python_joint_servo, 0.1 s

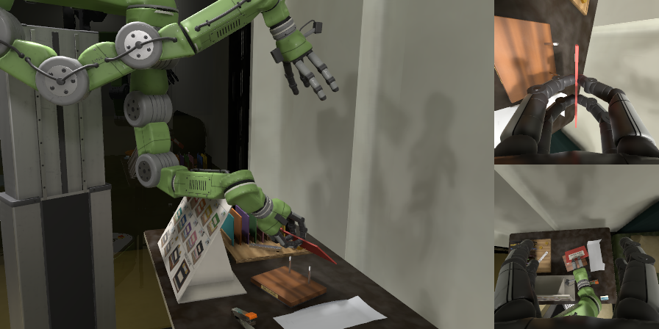R joints -56 57 48 17 151 107 -127, 465 405 563, 23 50 -83, 87 -48 -5, 126, tips 18 -74 147, 18 74 147, -18 74 147, -18 -74 147. L joints 3 -10 10 96 100 102 43, 434 403 166, 14 75 -65, 15 63 76, 0, tips 18 6 145, 18 -7 145, -18 -7 146, -18 6 145. Torso joints 816. Base. Camera 1063 -484 578, -66 72 -20, 73 68 2
right.servo_j([-0.972, 0.994, 0.830, 0.291, 2.641, 1.862, -2.217])
right.gripper.move(0.126)
right.move_thumb(0.018, -0.074, 0.147)
right.move_index(0.018, 0.074, 0.147)
right.move_middle(-0.018, 0.074, 0.147)
right.move_ring(-0.018, -0.074, 0.147)
left.servo_j([0.049, -0.172, 0.182, 1.683, 1.751, 1.772, 0.742])
left.gripper.move(0.000)
left.move_thumb(0.018, 0.006, 0.145)
left.move_index(0.018, -0.007, 0.145)
left.move_middle(-0.018, -0.007, 0.146)
left.move_ring(-0.018, 0.006, 0.145)
torso.move(0.816)
base.move(0.000, 0.000, 0.000)

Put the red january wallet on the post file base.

right.servo_j([-0.972, 0.992, 0.832, 0.291, 2.641, 1.862, -2.217])
left.servo_j([-0.160, -0.107, 0.076, 1.493, 1.447, 1.837, 1.075])
left.move_thumb(0.018, -0.018, 0.131)
left.move_index(0.018, 0.027, 0.123)
left.move_middle(-0.018, 0.028, 0.122)
left.move_ring(-0.018, -0.028, 0.123)
